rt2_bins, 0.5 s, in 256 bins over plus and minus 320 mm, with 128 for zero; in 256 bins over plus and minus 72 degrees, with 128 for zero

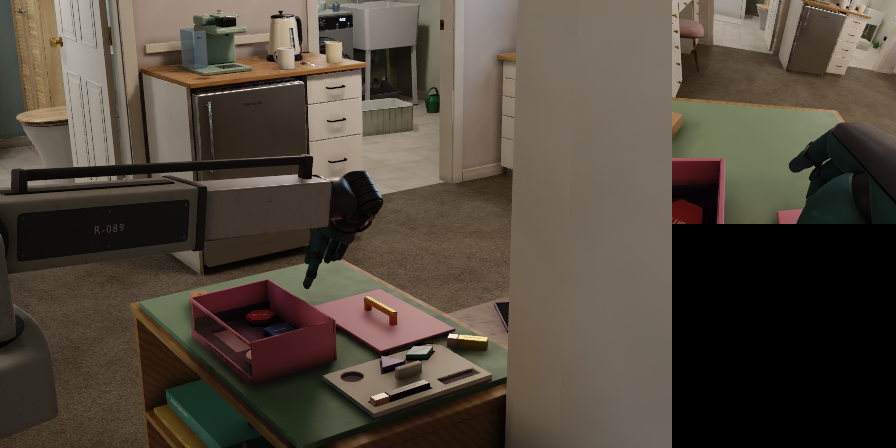R 764 166 926, -29 28 -92, 66 75 2, 63, tips 15 -9 122, 16 102 119, 6 36 88, -8 32 78, -18 32 71. Base. Camera -325 -1131 1554, 64 71 -30, 74 -67 -3

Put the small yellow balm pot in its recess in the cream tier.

0 128 126 116 129 127 128 152 128 135 128 128 123 129 128 128 128 128 128 128 128 128 128 128 128 128
